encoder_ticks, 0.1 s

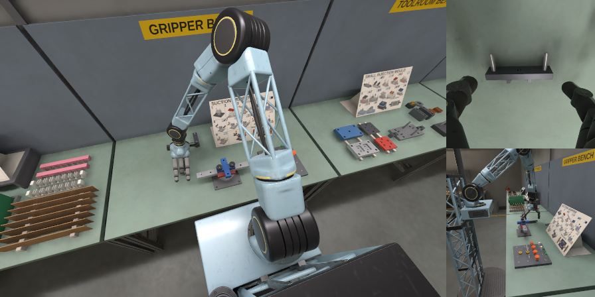R joints 3 47 32 117 -44 22 -115, 587 261 69, 1 14 -99, -100 9 0, 129, tips 0 -78 176, 30 124 157, 0 74 178, -30 122 159. Torso joints 629. Base. Head -17 54. Camera 11 181 921, 56 -17 -81, -29 -96 0
2083,2588,2410,3384,1547,2301,744,129,0,-78,176,30,124,157,0,74,178,-30,122,159,629,0,0,2048,1855,2661

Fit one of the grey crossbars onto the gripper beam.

2103,2603,2425,3383,1535,2295,707,129,0,-78,176,30,124,157,0,75,178,-30,125,157,630,0,0,2048,1856,2662
